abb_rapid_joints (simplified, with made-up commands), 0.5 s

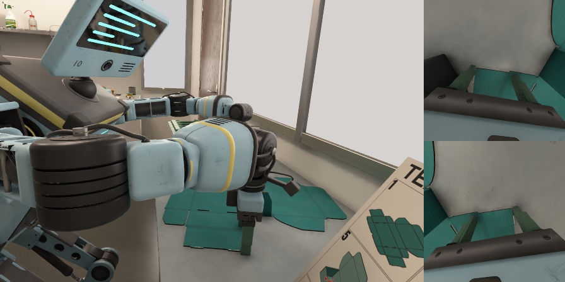R joints 137 39 -100 87 100 -85 51, 595 -225 15, 0 5 -100, -8 -100 -5, 81. L joints 133 33 -95 75 99 -88 38, 631 211 16, 0 -7 -100, -7 -99 7, 81. Torso joints 251. Base. Camera 497 -709 351, 3 97 -25, 100 -2 5
T_ROB_R: MoveAbsJ [136.7,39.1,-99.7,86.8,100.0,-85.1,51.2], v10, fine, tool0;
T_ROB_R: g_MoveTo 81.1;
T_ROB_L: MoveAbsJ [133.1,33.1,-95.1,75.3,98.9,-87.6,37.7], v10, fine, tool0;
T_ROB_L: g_MoveTo 80.9;
Set_torso [251.2];
Set_base [0.0,0.0,0.0];

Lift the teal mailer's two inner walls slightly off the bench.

T_ROB_R: MoveAbsJ [138.5,37.8,-97.7,85.7,101.8,-87.6,51.5], v60, fine, tool0;
T_ROB_R: g_MoveTo 80.1;
T_ROB_L: MoveAbsJ [135.8,31.6,-94.6,74.2,101.3,-89.8,38.4], v60, fine, tool0;
T_ROB_L: g_MoveTo 79.7;
Set_base [-0.1,0.0,0.0];
